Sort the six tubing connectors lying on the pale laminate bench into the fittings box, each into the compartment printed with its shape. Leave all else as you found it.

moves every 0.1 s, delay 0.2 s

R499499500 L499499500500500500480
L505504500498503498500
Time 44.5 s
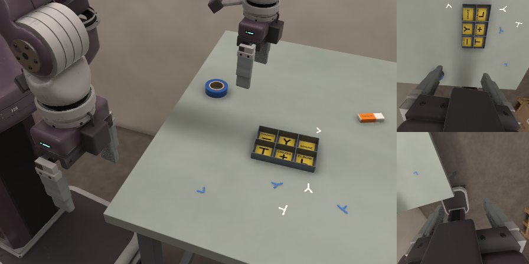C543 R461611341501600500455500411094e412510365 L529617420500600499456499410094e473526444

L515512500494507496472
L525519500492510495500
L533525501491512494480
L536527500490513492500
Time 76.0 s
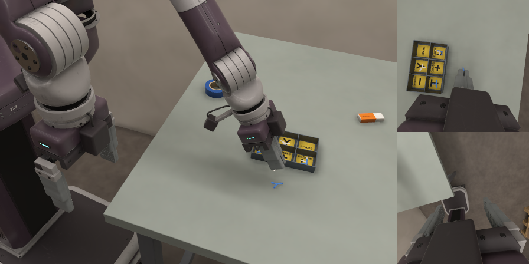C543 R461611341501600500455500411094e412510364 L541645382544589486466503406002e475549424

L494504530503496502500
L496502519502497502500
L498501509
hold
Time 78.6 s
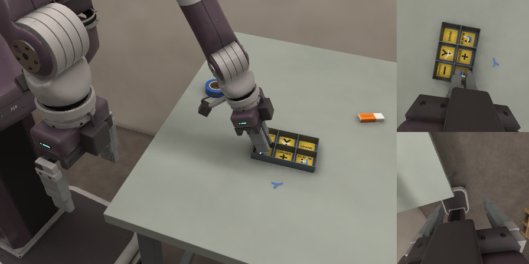C543 R461611341501600500455500411094e412510364 L538650400541591494472506404013e475549430

L508494481499485498500
L511498475499484497500
L511501473498483496500
L511502474498483496500
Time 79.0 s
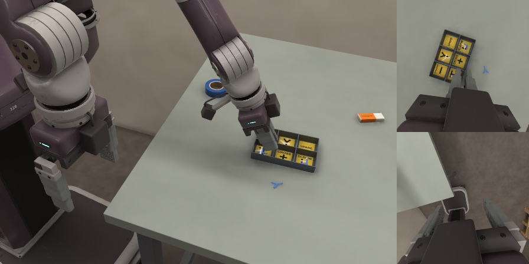C543 R461611341501600500455500411094e412510364 L541645393543590500489505401013e474548427

L510505475498483496500
L509508477498484495500
L507508484498488495500
L504505490498492497500
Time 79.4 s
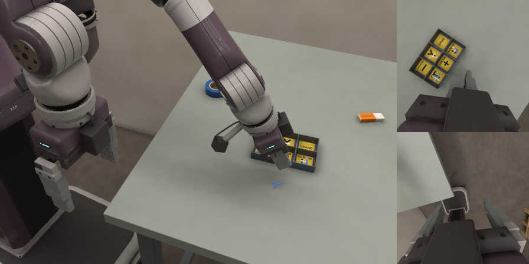C543 R461611341501600500455500411094e412509364 L545647382546588510515503401013e475559418

L501501496498496498500
hold
hold
hold
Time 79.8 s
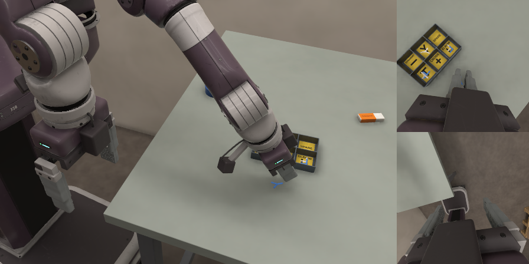C543 R461611341501600500455500411094e412509364 L547650378548587513525500403013e476566414

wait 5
L500499501
hold
hold
hold
L499509501
L499519501
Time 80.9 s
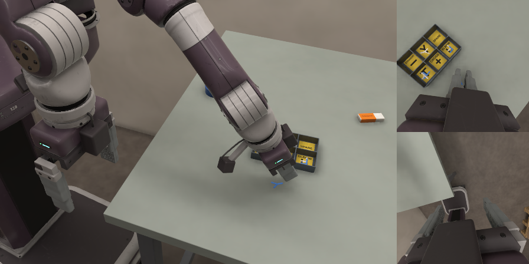C543 R461611341501600500455500411094e412510364 L547649378549586513525500403013e476566414

L499518501
L499509501
L499503501
hold
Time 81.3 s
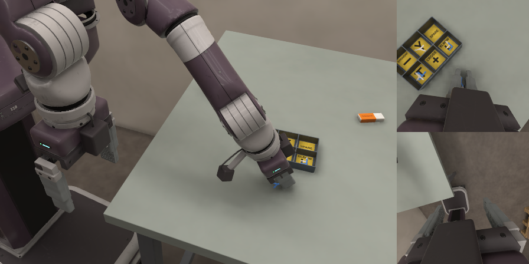C543 R461611341501600500455500411094e412510364 L547656378549586513525500403013e476571413

hold
L499500501500500501487
hold
hold
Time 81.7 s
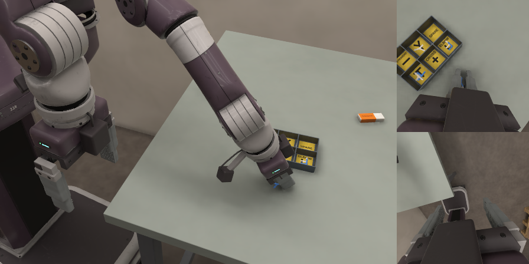C543 R461611341501600500455500411094e412510364 L547656378549586513525500403013e476571413

hold
hold
hold
L499497502500501500500
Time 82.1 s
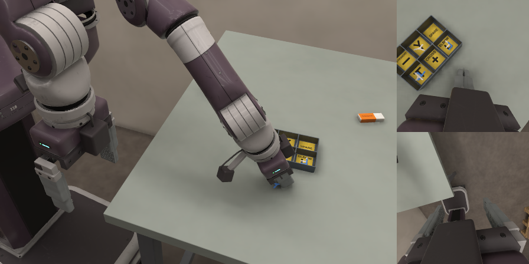C543 R461611341501600500455500411094e412510364 L547656378548587513525500403003e477571413

L500482504501505499500
L502466508501510498500
L504469519502514497500
L507482531503516496500
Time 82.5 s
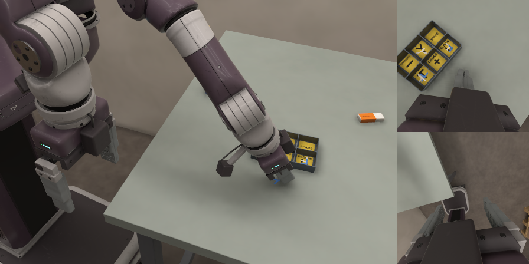C543 R461611341501600500455500411094e412510364 L548652379550586511520501402003e476568414

Re501502499 L510493539503517495500e502477526
L511498542503517495500
L510502540504517494500
L509504537504516494500
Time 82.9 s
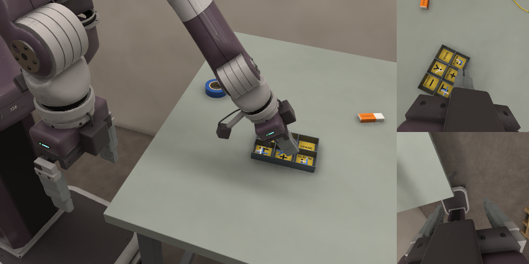C543 R461611341501600500455500411094e412510364 L551645392557582501496504400003e475555424

L506503527504512495500
L503501517503508497500
L501500508
L500499503500501499500
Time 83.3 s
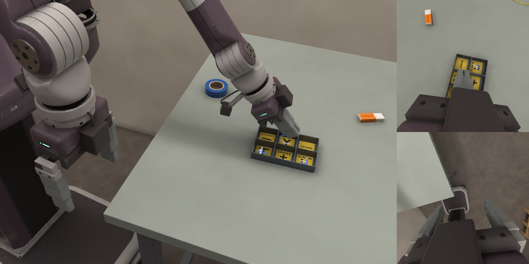C543 R461611341501600500455500411094e412510364 L555647406562578493476510403003e474554435

hold
hold
hold
hold
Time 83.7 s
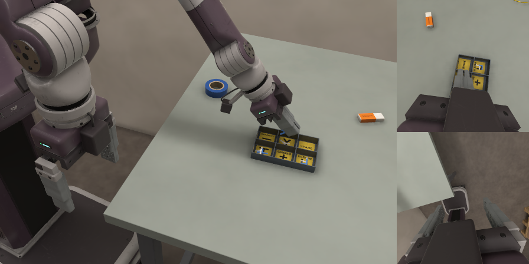C543 R461611341501600500455500411094e412510364 L555647407563577492474511404003e474555437

hold
L499499499
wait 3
L499504500
L500509500
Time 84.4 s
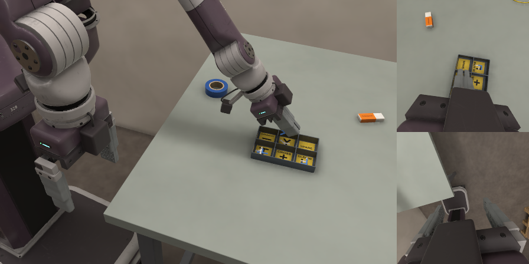C543 R461611341501600500455500411094e412510364 L555647407563577492474511404003e474555437

L500512500500499500500
L500511500
L498509501
L499505501499500500510
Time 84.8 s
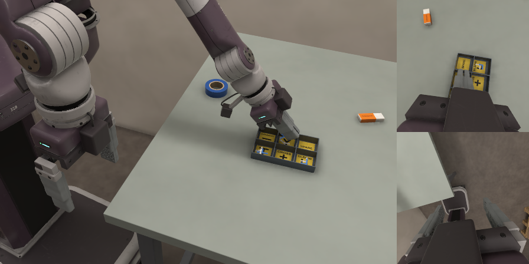C543 R461611341501600500455500411094e412510364 L555650406563577492475511404003e474558436

L499501500
hold
hold
L499497501
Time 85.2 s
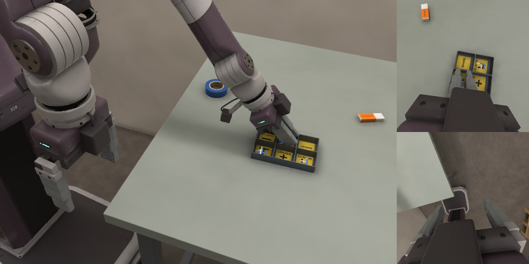C543 R461611341501600500455500411094e412510365 L555653406563577492475510404013e475561436

L499486501
L499475501
L495473502501500504500
L488478505502500509527
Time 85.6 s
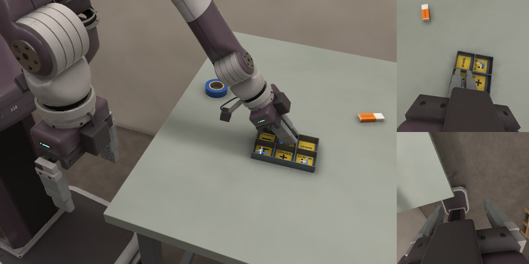C543 R461611341501600500455500411094e412510364 L555651407563577492475510404013e474559436

L482481509502500513500
L477481511502500516533
L474482512502500517500
L473483512502500517527
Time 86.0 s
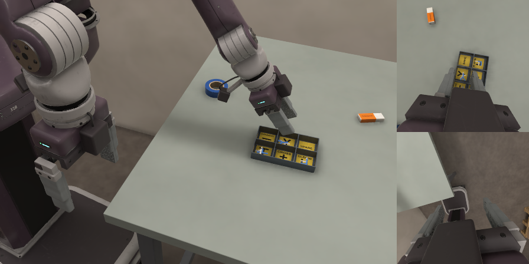C543 R461611341501600500455500411094e412510364 L551641408554584493474509404040e476544436

L474485511502500517500
L477487509502500516500
L483492506502500513500
L489495503501500509500
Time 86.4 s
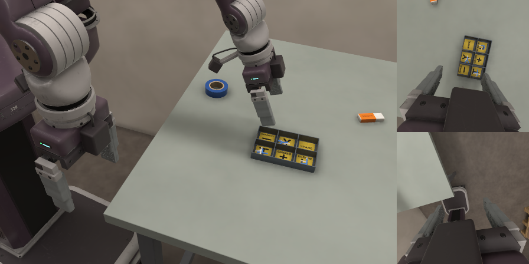C543 R461611341501600500455500411094e412510364 L541634413533594496472506404094e477531438

L494498502500500505500
L498498501
hold
hold
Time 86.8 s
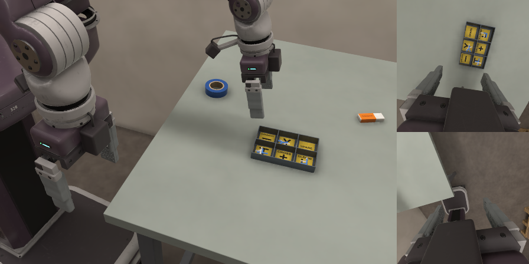C543 R461611341501600500455500411094e412510364 L536632415520598497471503404094e477529439

hold
hold
hold
hold
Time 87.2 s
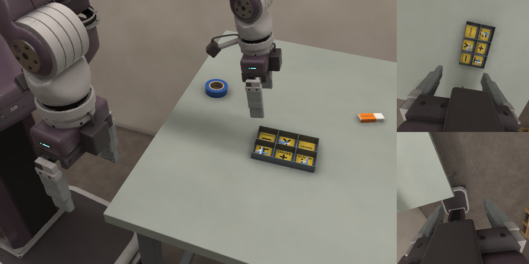C543 R461611341501600500455500411094e412510364 L536632415520598497471503404094e477530439

hold
hold
hold
hold
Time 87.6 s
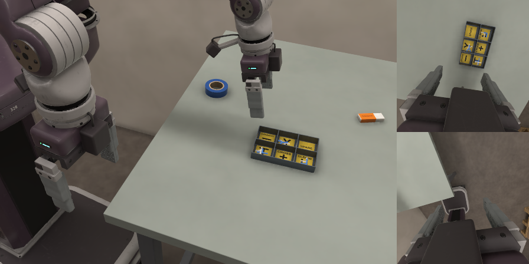C543 R461611341501600500455500411094e412510364 L536632415520598497471503404094e477530439

done
